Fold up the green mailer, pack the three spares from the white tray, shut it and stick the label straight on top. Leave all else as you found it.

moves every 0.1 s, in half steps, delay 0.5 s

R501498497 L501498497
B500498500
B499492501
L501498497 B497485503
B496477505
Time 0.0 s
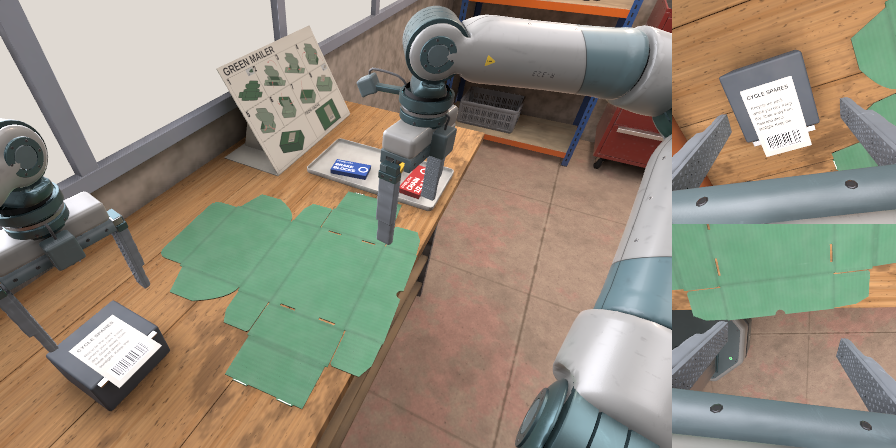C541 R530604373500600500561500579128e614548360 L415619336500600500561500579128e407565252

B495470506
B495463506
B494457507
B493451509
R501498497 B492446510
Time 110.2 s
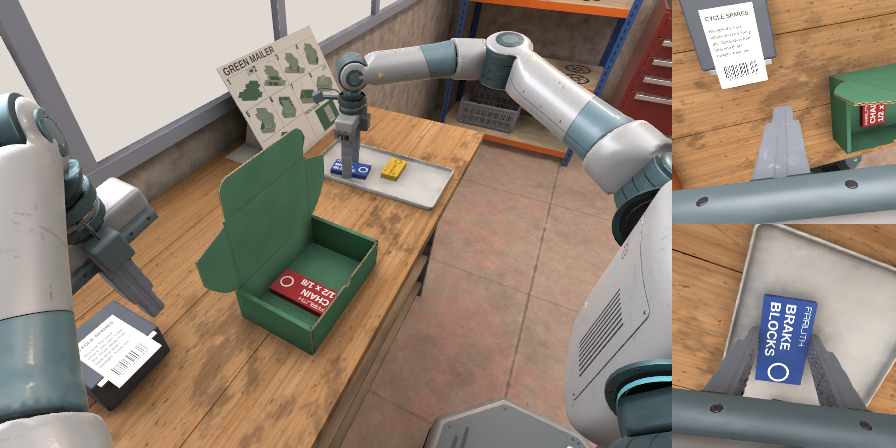C541 R510650475500600500532500595054e595576475 L441606328509599515550483585000e479562248

R502492499500500500497
R502470499500500500497
R503442492501500502497
R508414465501502502497
R514402430500504500497
R520414390500506500497
R524436360500508500497e496452484
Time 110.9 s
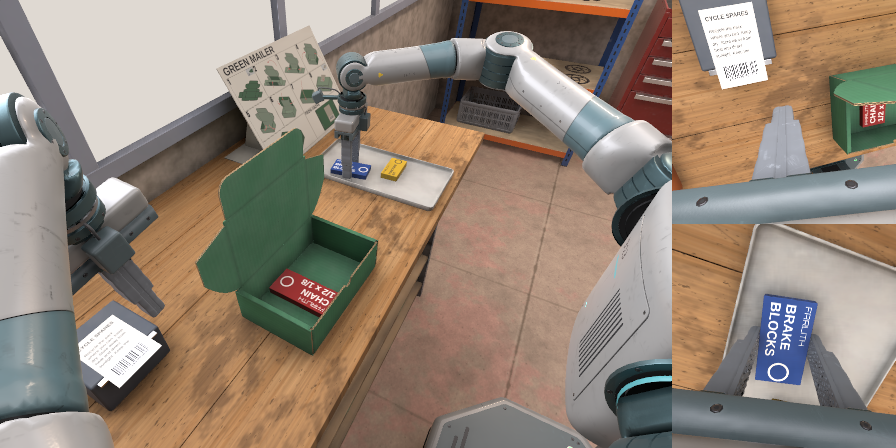C541 R510650475500600500532500595054e595576475 L441606328509599515550483585000e479562248

R528456342500510500497e489458483
R529464333499510498500e481456477
R529468329497510499500e470458473
R523468329497510499500e457458465
R502474330497510499500e434458450
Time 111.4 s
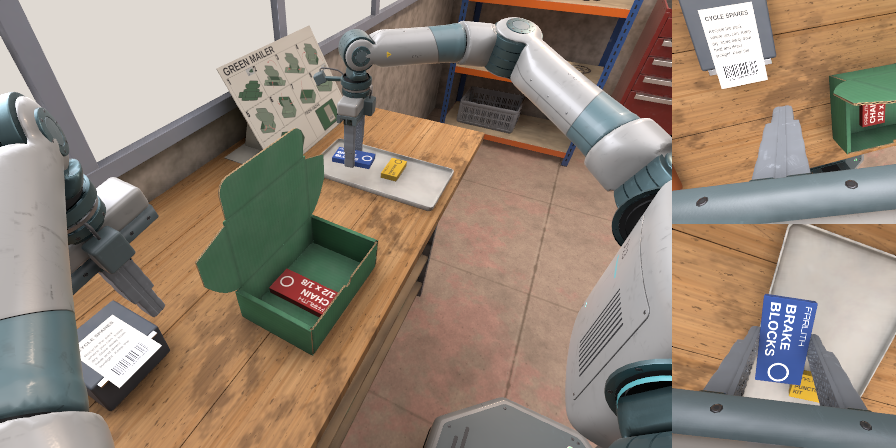C541 R512634464499600500534500594054e597569474 L441606328509599515550483585000e479562248

R474482335499512498500
R445490339499512498500
R424496345498512501500
R415502348498510501500e375488398
R414508357499510503500e383494395
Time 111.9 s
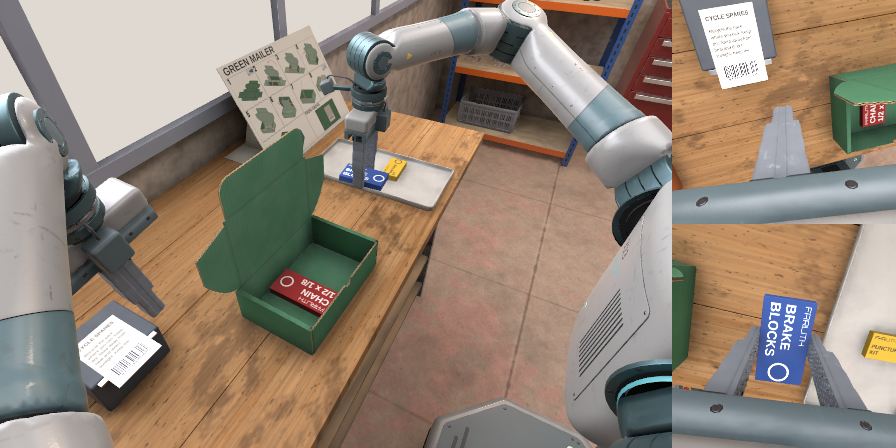C541 R516627431499600501541500591054e594559469 L441606328509599515550483585000e479562248

R430518383e406502410
R450524414
R473520450
R490512478498500501497
R498502494498500501497
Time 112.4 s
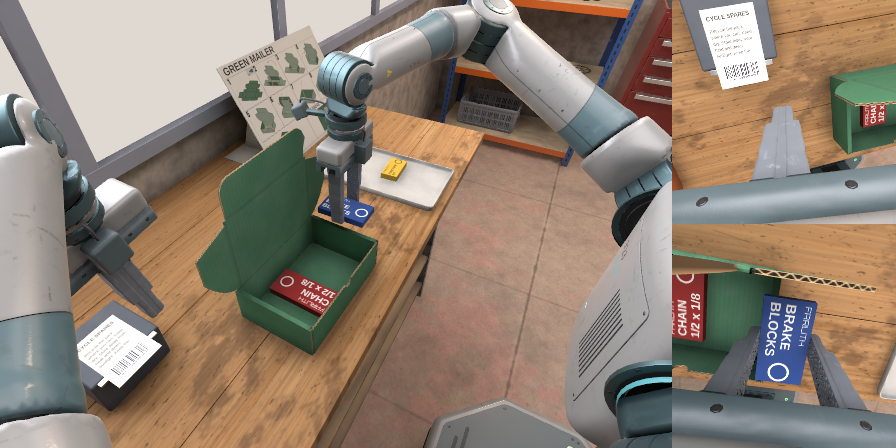C541 R502626396501600501549499587054e568553449 L441606328509599515550483585000e479562248

R502500499498500501497
R502498499501500502497
R502498499501500502497
R504498500500500500497
R504498500500500500497
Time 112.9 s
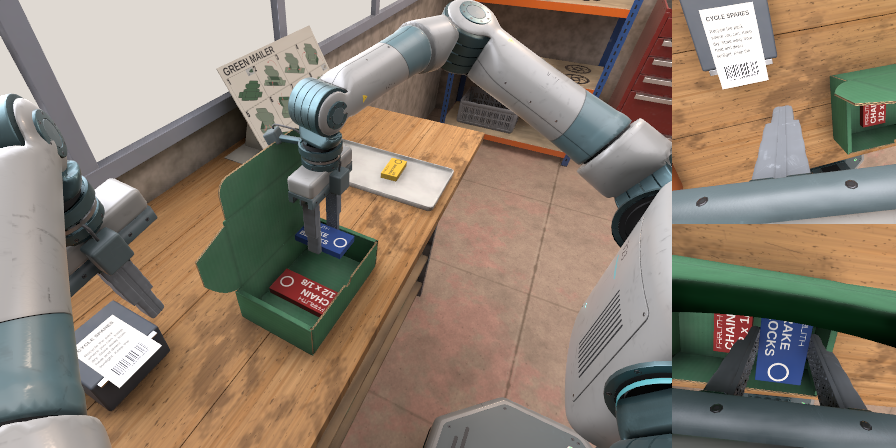C541 R495630385500600500550500587054e560554440 L441606328509599515550483585000e479562248

R503498501500500500497
R503498501500500500497
R503498501500500500497
R503498501500500500497
R503498501500500500497
R503498501500500500497
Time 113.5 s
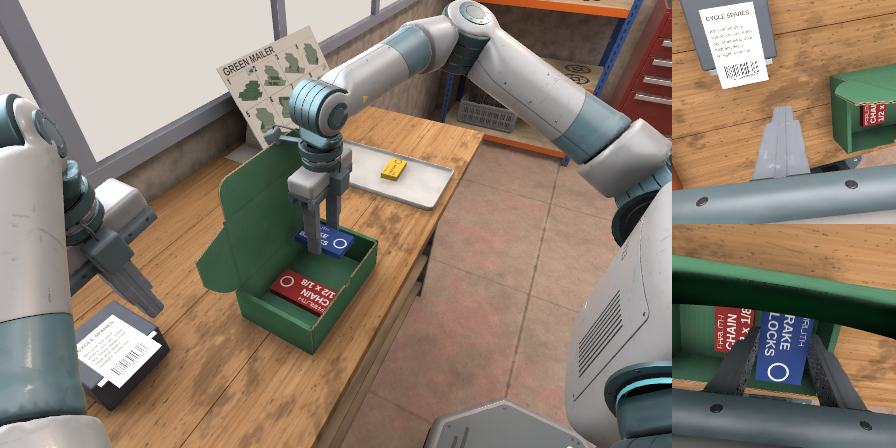C541 R495630385500600500550500587054e559554440 L441606328509599515550483585000e479562248

R504498499500500500497
R504510500500500500497
R504530500
R503558503
R503584503
R503590501e484548508
R503580501e485542506
R504558499e488530502
R504536499
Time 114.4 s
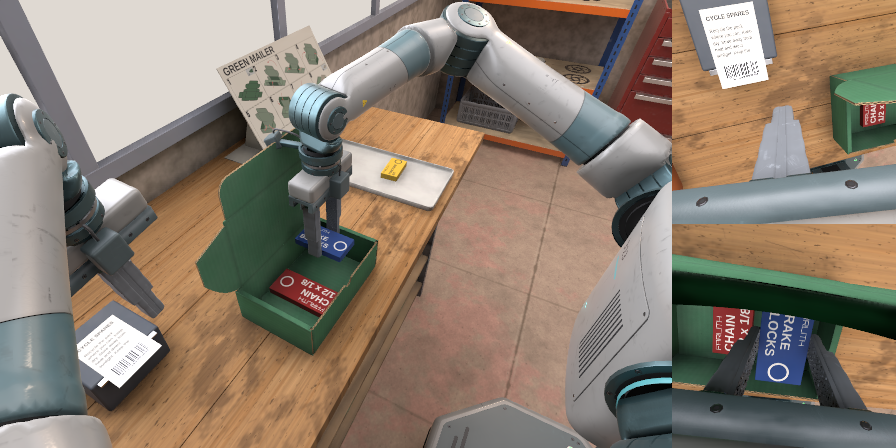C541 R495633385500600500550500587054e559555441 L441606328509599515550483585000e479562248

R502518499499502503510
R503506501501502502509
hold
R503500501500500500500
hold
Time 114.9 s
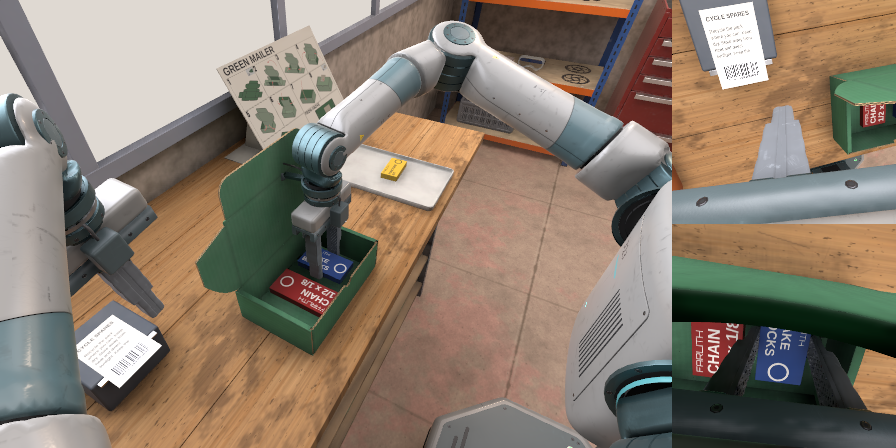C541 R495648385500600500550500586054e556563442 L441606328509599515550483585000e479562248

hold
hold
R503466501
R504430500
R506388504500502500500
R512368515500506500500e532434499
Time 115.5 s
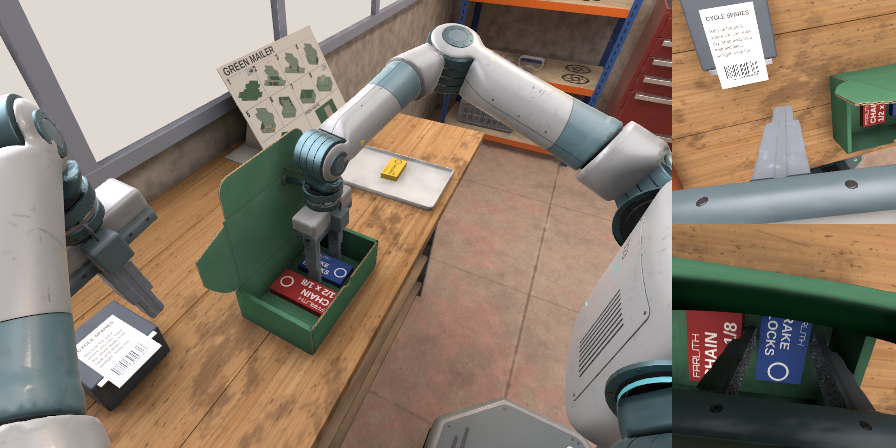C541 R495650385500600500551500586063e556564442 L441606328509599515550483585000e479562248

R534386549500522500500e555442526
R559422587500538500497e581456557
R580462620500552500500e601476581
R590486637500558500500e613490590
R592498641499562498500e620500589
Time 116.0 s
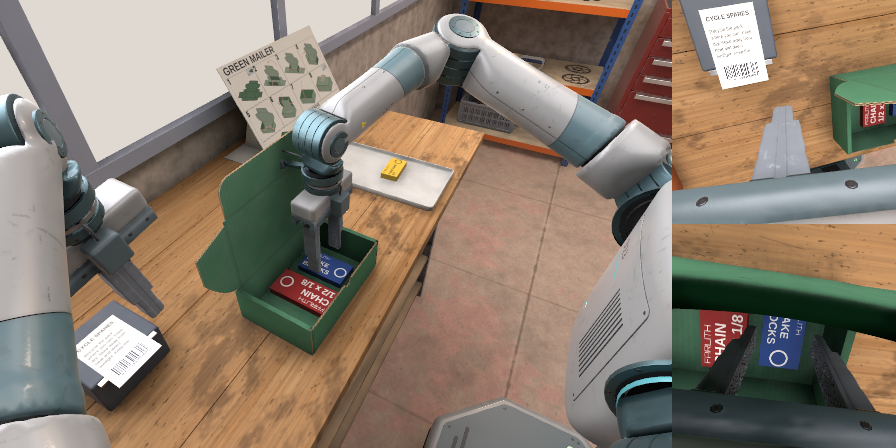C541 R495639386500600500551500586063e558560442 L441606328509599515550483585000e479562248

R592504641499564498497e620510585
R586510643499566498500e619516577
R580516647500570500500e616522569
R573522652500574500500e611528561
R567526654502576499500e603532553
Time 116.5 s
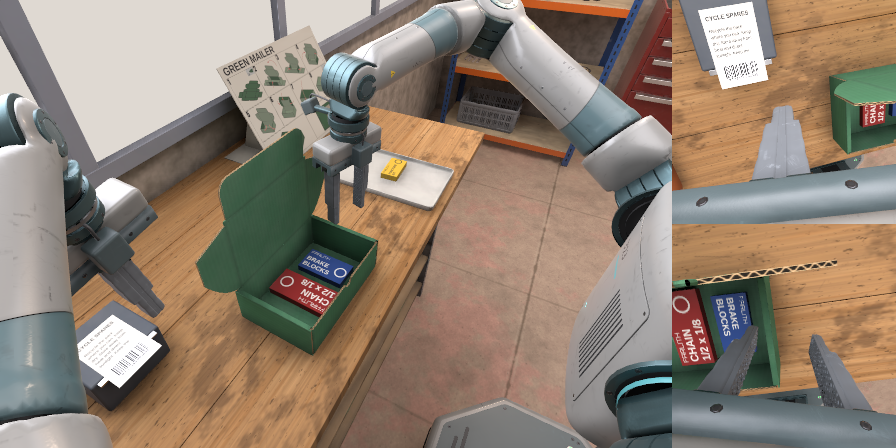C541 R508627405499600500574500567060e574551453 L441606328509599515550483585000e479562248

R565530655502578499500e596534545
R565530653502578499500e592536540
R565528653500578500500e586536534
R562528647500574500500e577536528
R554524625502562499500e559530520
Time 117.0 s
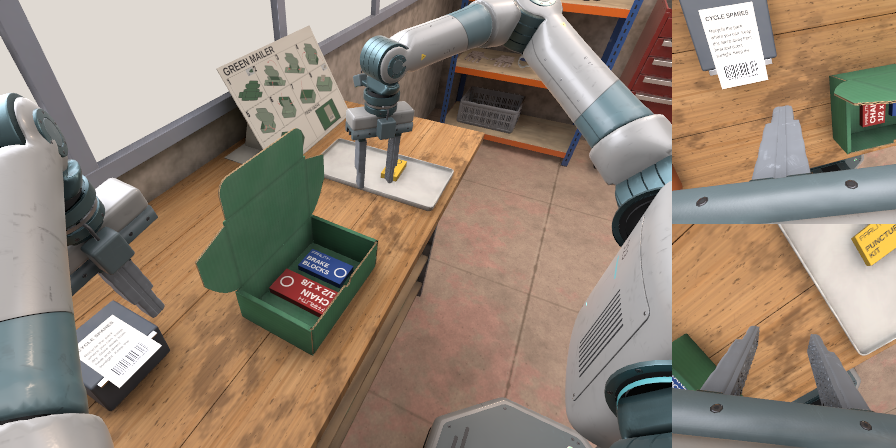C541 R523630435499600499597501525057e599554469 L441606328509599515550483585000e479562248

R540518594502548499500e539522513
R525510555
R512502525502514499500
hold
R503498501
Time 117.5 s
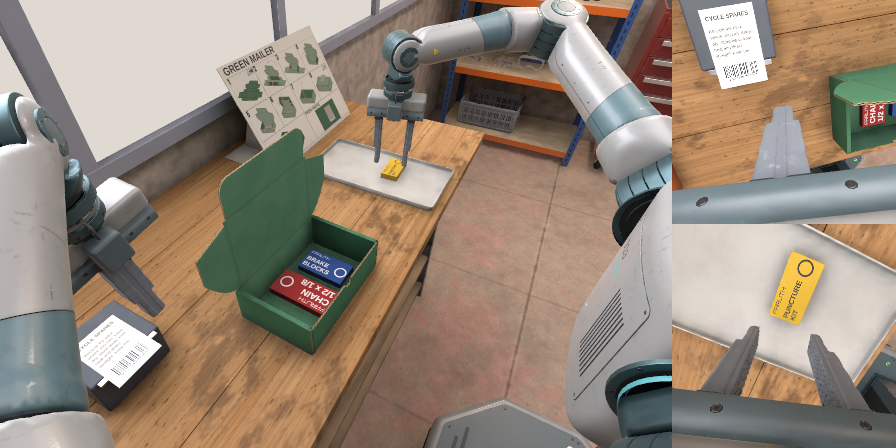C541 R536636466499600499596500472057e619561477 L441606328509599515550483585000e479562248

hold
hold
R499514498
R499530496
R498550494500502500500
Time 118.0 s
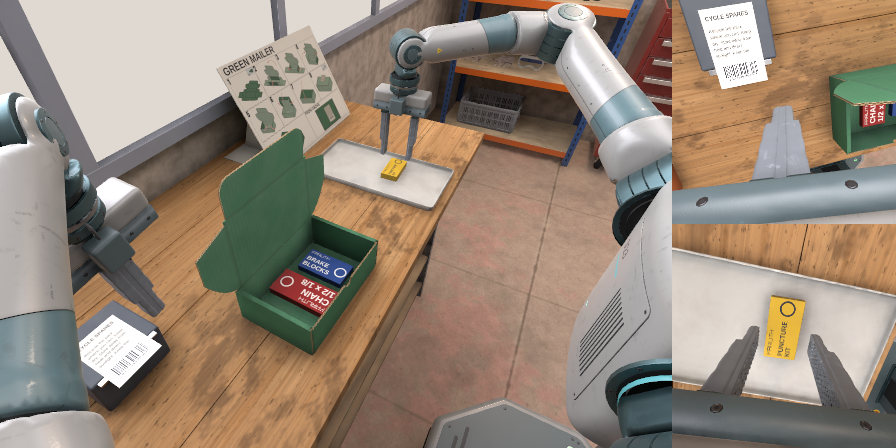C541 R540638475500600500590500456057e625564479 L441606328509599515550483585000e479562248

R498558494500502500497
R500554496
R501542497500500500497
R501526497
hold
hold
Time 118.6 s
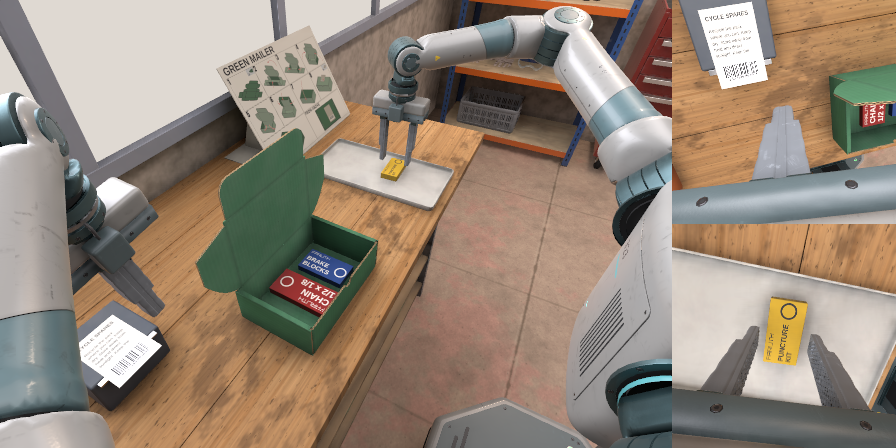C541 R539643475500600500590500456057e624565479 L441606328509599515550483585000e479562248

R502498499501500502497
R502498499
R502498499500500500497
R502498499500500500500
R502498499500500500497
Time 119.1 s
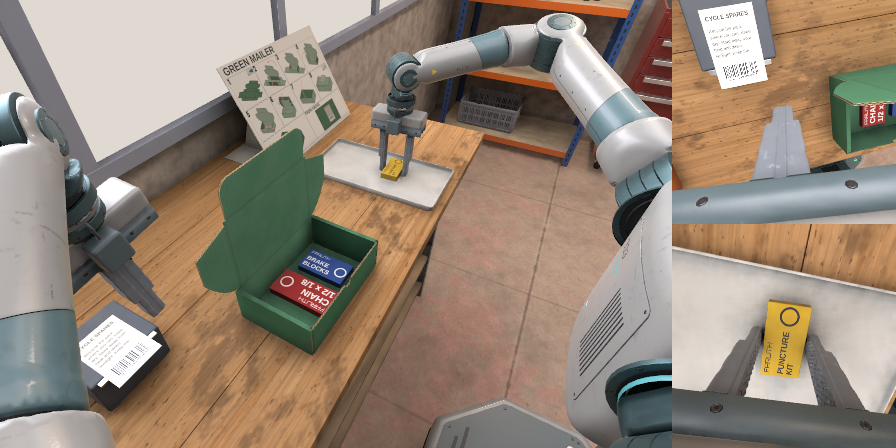C541 R539650475500600500590500456052e623569480 L441606328509599515550483585000e479562248

hold
R501498497500500500497
hold
R501498497500500500497
R500498500500500500497
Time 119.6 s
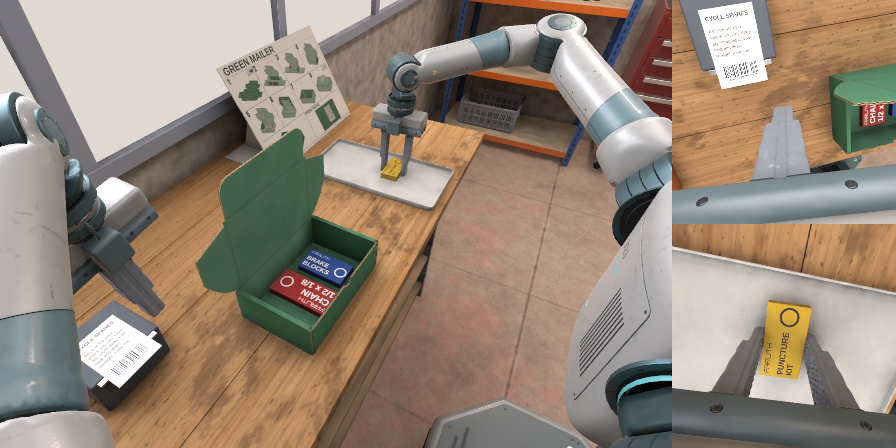C541 R539650475500600500590500456044e623569480 L441606328509599515550483585000e479562248

R502498499500500500497
R502498499500500500497
R501498497500500500497
R501498497500500500497
R501498497500500500497
R502498499500500500497
R502498499500500500497
R502482499500500500497
R502456499500500500497e500478494
R493426481501492502497e491464488
R483404451501476502497e478452483
R468406410500456500497e457450478
R453426377500438500497e432452472
R444448352500424500500e411458468
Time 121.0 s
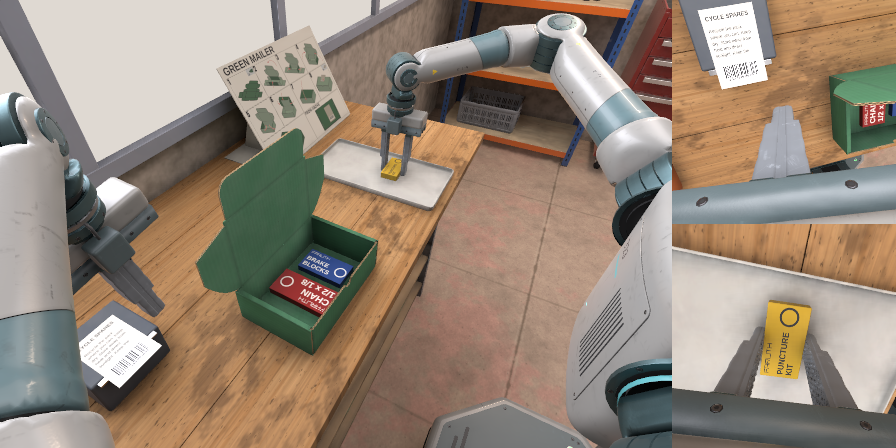C541 R539648475500600500590500456044e624568480 L441606328509599515550483585000e479562248

R439462339499418498500e400460461
R439466335500416500500
R439468333500416500500
R435472334498418501500
R427478337497418499500e374480432
